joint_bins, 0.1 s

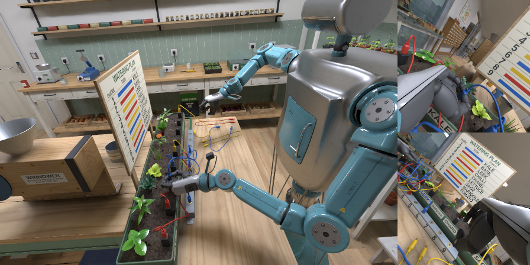R joints 37 91 -63 128 -7 -22 88, 445 -329 173, 43 14 -89, 85 26 45, 12, tips 18 28 106, 17 66 108, 6 43 74. L joints 27 20 -41 93 -27 -34 144, 609 87 146, 64 -74 -21, -74 -67 7, 1, tips 16 -36 106, 19 -58 109, 6 -45 62. Torso joints 381. Base. Camera 474 597 652, 1 -84 -54, -100 3 -7

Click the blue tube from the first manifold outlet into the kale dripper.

128 128 128 128 128 128 128 31 128 128 128 128 128 128 128 128 128 130 129 127 130 137 124 126 0 128 128 128 128 127 129 128 128 128 128 128 128 128
